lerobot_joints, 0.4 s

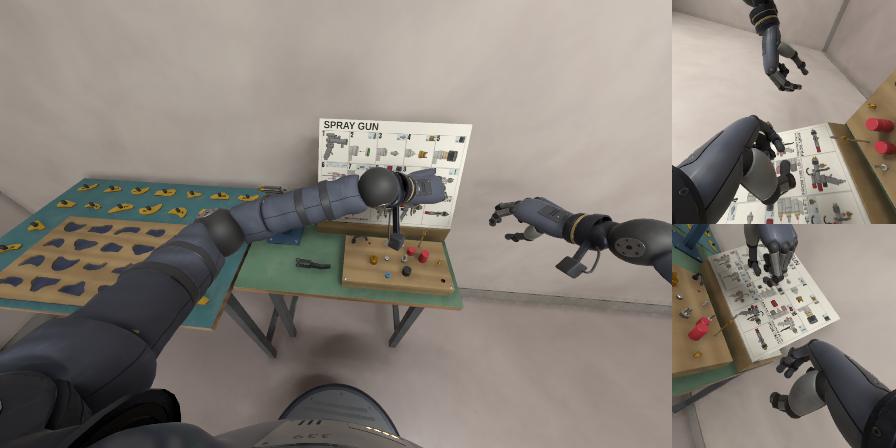R joints 52 85 -62 111 85 -24 -18, 546 -362 972, 41 1 -91, 72 61 33, 30, tips 15 24 125, 24 69 126, 6 69 125, -10 40 66, -22 39 59. L joints 68 10 -71 96 33 -51 -6, 580 -153 1013, 66 -11 -74, -11 96 -24, 5, tips 17 -32 106, 18 -61 108, 6 -43 74, -10 -40 66, -21 -39 60. Torso joints 684. Base. Camera 129 9 1395, 67 8 -74, 12 -99 0
{"right_j1.pos": 52.1, "right_j2.pos": 85.0, "right_j3.pos": -62.0, "right_j4.pos": 110.7, "right_j5.pos": 84.8, "right_j6.pos": -23.8, "right_j7.pos": -18.0, "right_grip.pos": 31, "right_thumb_x.pos": 15.3, "right_thumb_y.pos": 24.2, "right_thumb_z.pos": 124.8, "right_index_x.pos": 24.0, "right_index_y.pos": 69.1, "right_index_z.pos": 125.6, "right_middle_x.pos": 5.9, "right_middle_y.pos": 68.8, "right_middle_z.pos": 125.2, "right_ring_x.pos": -9.8, "right_ring_y.pos": 40.2, "right_ring_z.pos": 66.1, "right_little_x.pos": -21.5, "right_little_y.pos": 39.3, "right_little_z.pos": 59.5, "left_j1.pos": 67.5, "left_j2.pos": 10.3, "left_j3.pos": -71.3, "left_j4.pos": 95.9, "left_j5.pos": 33.2, "left_j6.pos": -51.4, "left_j7.pos": -5.7, "left_grip.pos": 5, "left_thumb_x.pos": 17.5, "left_thumb_y.pos": -32.2, "left_thumb_z.pos": 106.1, "left_index_x.pos": 17.9, "left_index_y.pos": -61.4, "left_index_z.pos": 107.7, "left_middle_x.pos": 6.3, "left_middle_y.pos": -43.4, "left_middle_z.pos": 74.0, "left_ring_x.pos": -9.7, "left_ring_y.pos": -39.8, "left_ring_z.pos": 66.3, "left_little_x.pos": -21.1, "left_little_y.pos": -38.8, "left_little_z.pos": 59.6, "t1.pos": 684.5, "forward.pos": 0.0, "left.pos": 0.0, "turn_left.pos": 0.0}

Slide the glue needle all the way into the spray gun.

{"right_j1.pos": 52.1, "right_j2.pos": 85.0, "right_j3.pos": -62.0, "right_j4.pos": 110.7, "right_j5.pos": 84.9, "right_j6.pos": -23.7, "right_j7.pos": -18.1, "right_grip.pos": 31, "right_thumb_x.pos": 15.4, "right_thumb_y.pos": 23.9, "right_thumb_z.pos": 124.8, "right_index_x.pos": 23.3, "right_index_y.pos": 69.7, "right_index_z.pos": 125.6, "right_middle_x.pos": 5.9, "right_middle_y.pos": 69.0, "right_middle_z.pos": 125.3, "right_ring_x.pos": -9.8, "right_ring_y.pos": 40.2, "right_ring_z.pos": 66.2, "right_little_x.pos": -21.3, "right_little_y.pos": 39.3, "right_little_z.pos": 59.6, "left_j1.pos": 66.6, "left_j2.pos": 8.7, "left_j3.pos": -81.2, "left_j4.pos": 91.4, "left_j5.pos": 24.9, "left_j6.pos": -35.8, "left_j7.pos": -19.8, "left_grip.pos": 6, "left_thumb_x.pos": 17.5, "left_thumb_y.pos": -32.1, "left_thumb_z.pos": 106.2, "left_index_x.pos": 17.4, "left_index_y.pos": -61.3, "left_index_z.pos": 107.6, "left_middle_x.pos": 6.0, "left_middle_y.pos": -44.0, "left_middle_z.pos": 74.7, "left_ring_x.pos": -9.7, "left_ring_y.pos": -39.6, "left_ring_z.pos": 65.7, "left_little_x.pos": -20.9, "left_little_y.pos": -38.7, "left_little_z.pos": 59.7, "t1.pos": 684.4, "forward.pos": 0.0, "left.pos": 0.0, "turn_left.pos": 0.0}
